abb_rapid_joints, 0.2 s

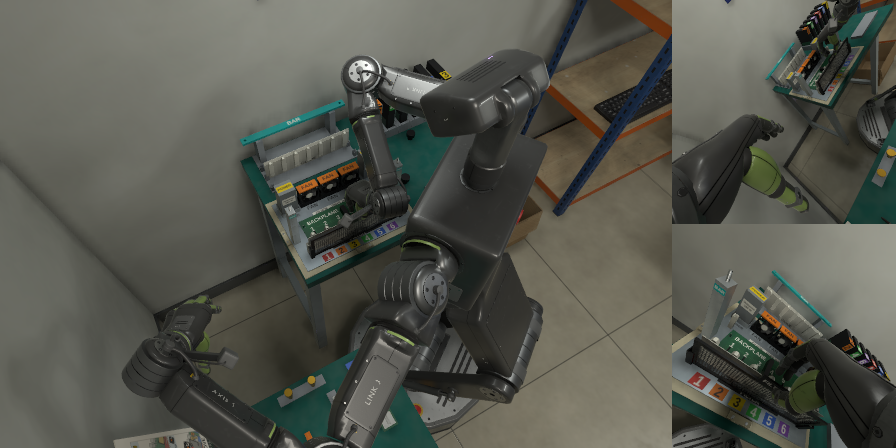R joints 93 -1 -115 132 -114 110 -13, 286 -41 97, 5 -5 -100, 85 -52 7, 19, tips 15 30 124, 23 64 125, 6 64 125, -10 40 65, -21 39 58. L joints 134 97 -114 98 -61 89 128, 346 447 271, -1 -1 -100, -49 87 -1, 96, tips 15 12 123, 21 -106 124, 4 -106 125, -13 -107 122, -28 -104 102. Torso joints 462. Base. Camera -20 566 1136, 28 -45 -85, -87 -49 -2
T_ROB_R: MoveAbsJ [93.0,-0.7,-115.5,132.2,-114.0,109.6,-13.5], vmax, fine, tool0;
T_ROB_R: g_MoveTo 18.8;
T_ROB_R: Set_thumb [14.6,29.9,124.5];
T_ROB_R: Set_index [23.4,63.7,125.1];
T_ROB_R: Set_middle [5.8,63.8,125.4];
T_ROB_R: Set_ring [-10.2,40.0,64.7];
T_ROB_R: Set_little [-21.3,39.4,58.4];
T_ROB_L: MoveAbsJ [134.3,96.6,-114.3,98.3,-60.5,89.1,127.5], vmax, fine, tool0;
T_ROB_L: g_MoveTo 96.0;
T_ROB_L: Set_thumb [15.1,12.0,123.1];
T_ROB_L: Set_index [21.1,-105.7,124.2];
T_ROB_L: Set_middle [4.0,-106.2,125.3];
T_ROB_L: Set_ring [-12.6,-106.9,121.5];
T_ROB_L: Set_little [-28.2,-104.4,102.2];
Set_torso [461.9];
Set_base [0.0,0.0,0.0];

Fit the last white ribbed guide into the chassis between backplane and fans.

T_ROB_R: MoveAbsJ [98.5,2.9,-115.2,133.5,-112.2,105.9,-16.8], vmax, fine, tool0;
T_ROB_R: g_MoveTo 26.3;
T_ROB_R: Set_thumb [14.6,25.8,123.9];
T_ROB_R: Set_index [23.4,66.8,125.1];
T_ROB_R: Set_middle [5.8,67.9,125.4];
T_ROB_R: Set_ring [-10.2,39.7,66.1];
T_ROB_R: Set_little [-21.4,39.3,59.1];
T_ROB_L: MoveAbsJ [134.1,96.7,-114.6,98.4,-60.6,88.8,127.4], vmax, fine, tool0;
Set_torso [464.3];
Set_base [-0.2,0.1,0.0];
